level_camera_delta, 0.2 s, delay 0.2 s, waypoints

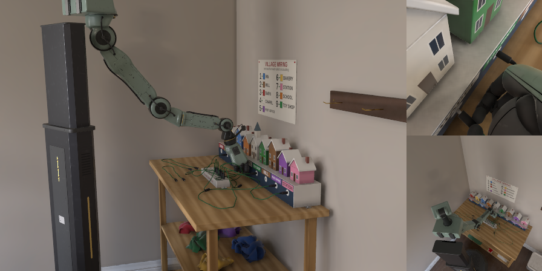R 188 573 2279, 8 82 57, 40 50 -77, 0, tips 22 47 128, 24 70 131, 8 55 75, -14 52 67. Base. Camera 613, 0 17 99, 100 2 0

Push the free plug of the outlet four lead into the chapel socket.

R504497500500501499500t504518489i503485491m500500500r500500500 B500500500
